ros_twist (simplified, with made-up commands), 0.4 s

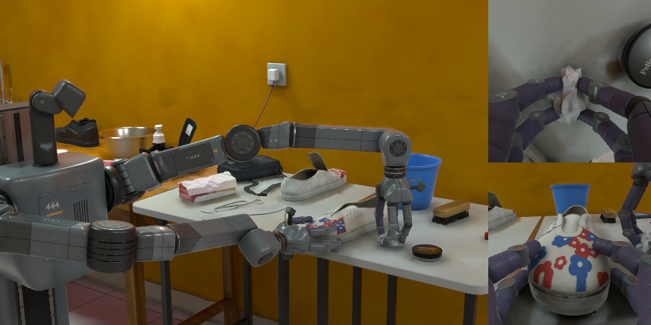R 484 610 885, 7 100 -7, 100 -7 0, 65, tips 22 -45 176, 22 39 176, -22 62 176, -22 -64 176. L 666 709 878, 0 0 -100, 77 -64 0, 15, tips 22 17 175, 22 -17 175, -22 -20 176, -22 20 175. Camera 1540 -952 1545, -63 74 -23, 76 65 -2

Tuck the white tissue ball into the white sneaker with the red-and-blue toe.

right_twist: {linear: {x: 0.000, y: 0.000, z: 0.000}, angular: {x: 0.00, y: 0.00, z: 0.00}}
right_gripper: {position: 0.039}
right_thumb: {thumb_x: 0.000, thumb_y: 0.008, thumb_z: -0.001}
right_index: {index_x: 0.000, index_y: -0.010, index_z: -0.003}
right_middle: {middle_x: 0.000, middle_y: -0.014, middle_z: -0.001}
right_ring: {ring_x: 0.000, ring_y: 0.013, ring_z: -0.001}
left_twist: {linear: {x: -0.006, y: 0.004, z: 0.059}, angular: {x: 0.00, y: 0.00, z: 0.05}}
left_gripper: {position: 0.000}
left_thumb: {thumb_x: 0.000, thumb_y: 0.000, thumb_z: 0.000}
left_index: {index_x: 0.000, index_y: 0.000, index_z: 0.000}
left_middle: {middle_x: 0.000, middle_y: 0.000, middle_z: 0.000}
left_ring: {ring_x: 0.000, ring_y: 0.000, ring_z: 0.000}
